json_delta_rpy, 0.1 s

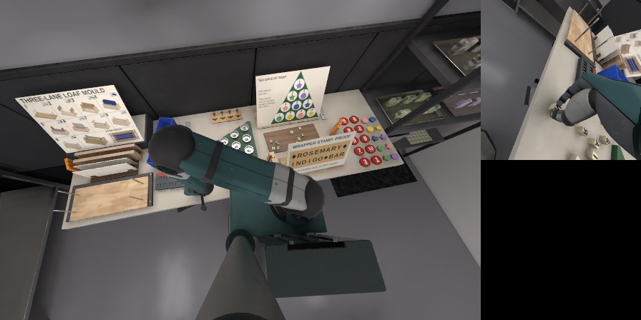R 161 394 20, 3 -14 -99, 19 97 -14, 3, tips 16 34 124, 16 58 125, 7 45 63. Base. Head -3 68. Camera -3 170 893, 37 -2 -93, -5 -100 0

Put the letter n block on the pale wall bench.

{"arm": {"grip": 0.00, "thumb": {"thumb_x": 0.1, "thumb_y": -2.1, "thumb_z": 1.4}, "index": {"index_x": -0.8, "index_y": 2.2, "index_z": 1.3}}}
